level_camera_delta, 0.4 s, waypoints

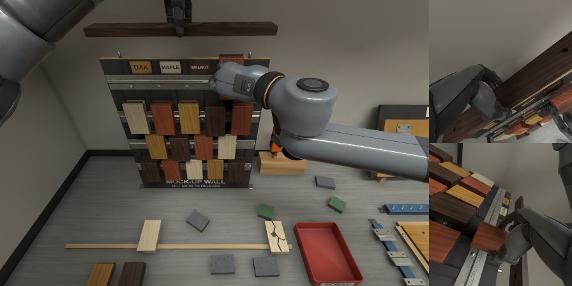R 37 190 468, 0 15 99, -99 -14 2, 33, tips 16 11 124, 26 77 125, 6 45 64, -14 43 56. L -73 95 525, 0 100 0, 0 0 -100, 52, tips 17 -11 123, 27 -80 125, 6 -80 125, -16 -81 121. Base. Head 0 40. Camera 673, 0 64 76, 100 0 0

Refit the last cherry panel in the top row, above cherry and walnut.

R500500521500500500485t503521497i498479495m500500500r500500500 L500498499500500500485t502473495i501515498m499510498r497504499 B500500500
